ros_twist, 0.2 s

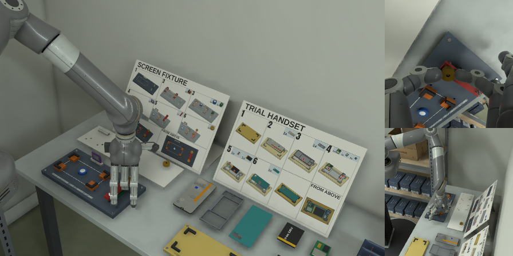R 500 -180 48, 0 0 -100, -94 -35 0, 19, tips 0 -23 158, 30 95 176, 0 19 160, -30 95 176. Base. Camera -378 -623 964, 79 21 -58, 31 -95 8

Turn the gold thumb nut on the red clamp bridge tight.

twist: {linear: {x: 0.002, y: -0.004, z: -0.002}, angular: {x: 0.00, y: 0.00, z: 0.96}}
gripper: {position: 0.022}
thumb: {thumb_x: 0.000, thumb_y: -0.023, thumb_z: 0.006}
index: {index_x: 0.000, index_y: 0.000, index_z: 0.000}
middle: {middle_x: 0.000, middle_y: 0.028, middle_z: 0.006}
ring: {ring_x: 0.000, ring_y: 0.000, ring_z: 0.000}
cmd_vel: {linear: {x: 0.000, y: 0.000}, angular: {z: 0.00}}
